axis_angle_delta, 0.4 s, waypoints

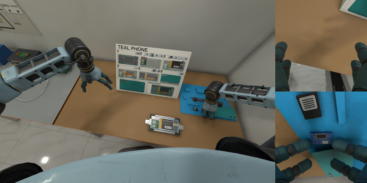R 313 -467 10, -18 -29 -94, 85 -53 0, 30, tips 19 -23 109, 19 23 109, -19 23 109, -19 -23 109. L 461 160 189, 0 0 -100, 0 -100 0, 112, tips 19 66 131, 19 -66 131, -19 -66 131, -19 66 131. Base. Camera 121 -9 665, 51 -6 -86, -11 -99 0

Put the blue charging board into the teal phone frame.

right position: 0.0 0.0 -0.6; rotation: -0.64 -0.10 0.76 0.3; gripper: 3.0; thumb: 0.0 0.0 0.0; index: 0.0 -0.1 0.0; middle: 0.0 0.1 0.0; ring: 0.0 0.0 0.0
left position: 0.0 0.0 0.0
base: 0.0 0.0 0.0
